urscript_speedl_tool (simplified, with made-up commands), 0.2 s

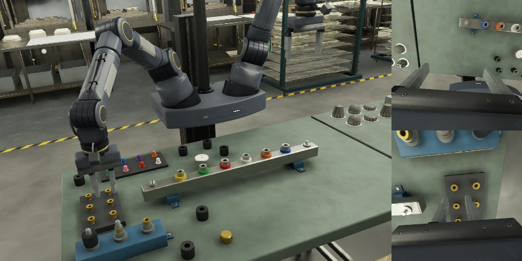R -281 506 760, 1 100 1, -94 1 -34, 33. L 350 251 1141, 0 100 0, -94 0 -35, 110. Base. Camera 1437, -3 41 91, 100 7 0

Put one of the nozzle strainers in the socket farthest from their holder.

right: speedl(in_tool([0.003, 0.008, 0.113, 0.00, 0.00, 0.00]), a=5)
right: rq_move(180)
left: speedl(in_tool([0.000, 0.000, 0.000, 0.00, 0.00, 0.00]), a=5)
left: rq_move(0)
set_base([0.000, 0.000, 0.00])
